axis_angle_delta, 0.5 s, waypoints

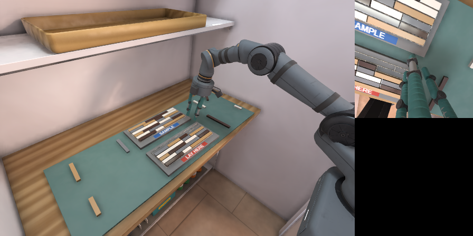R 700 -130 71, 10 12 -99, 89 -45 4, 38. Camera 256 472 612, 54 -58 -61, -71 -70 4

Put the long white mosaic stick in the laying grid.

position: 5.4 -15.5 -0.7; rotation: 0.08 -0.40 -0.92 34.5
